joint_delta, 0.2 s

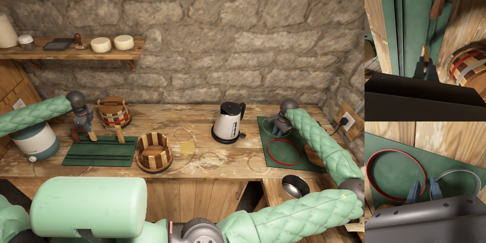R joints 120 82 -123 88 -86 86 -104, 680 -774 983, 0 0 -100, 95 31 0, 26. L joints 108 58 -105 112 99 -86 -46, 720 303 1048, 1 0 -100, 99 -16 1, 8. Torso joints 642. Base. Camera -91 -176 1873, 71 -4 -70, -5 -100 0

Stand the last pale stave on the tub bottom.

R499499500499500499500500 L508474506542512500480492 B500500500
